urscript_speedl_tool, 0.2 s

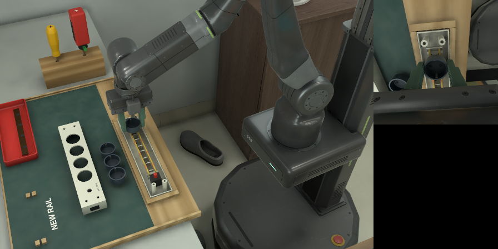R -144 856 853, 0 100 0, 92 0 38, 41. Camera 910, 0 71 71, 100 0 0

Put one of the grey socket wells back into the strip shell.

speedl(in_tool([0.000, 0.002, 0.025, 0.00, 0.00, 0.00]), a=5)
rq_move(178)
